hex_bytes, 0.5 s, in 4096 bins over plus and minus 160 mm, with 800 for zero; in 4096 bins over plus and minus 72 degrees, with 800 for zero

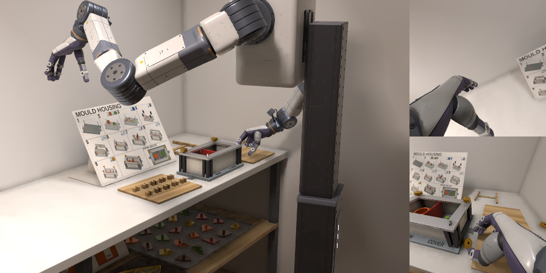R 170 615 2169, -45 81 -38, -75 -11 65, 38, tips 15 20 124, 24 73 125, 7 74 125, -10 41 66, -22 39 59. L -424 239 1689, 0 100 0, 92 0 -40, 96, tips 15 12 123, 21 -106 124, 4 -106 125, -13 -107 122, -28 -104 102. Base. Camera 666, 0 25 97, 100 0 0

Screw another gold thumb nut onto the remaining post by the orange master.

8178029A88007817FF9CA7FF8218008007E08008007E0800800800800800800800800800800800800800000800800800800800800800800800800800800800800800800800800
